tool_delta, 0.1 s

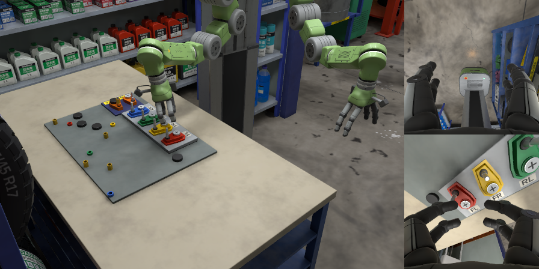R -126 725 1194, 18 98 1, -7 1 100, 43, tips 18 -30 131, 18 29 131, -18 29 131, -18 -29 131. L 534 749 1177, 0 100 0, -86 0 -51, 126, tips 18 74 147, 18 -74 147, -18 -74 147, -18 74 147. Base. Camera 826, -1 55 83, 100 1 0

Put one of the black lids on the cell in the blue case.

R550521476499505496504t500499500i500502500m500502500r500498500 L500501500 B500500500
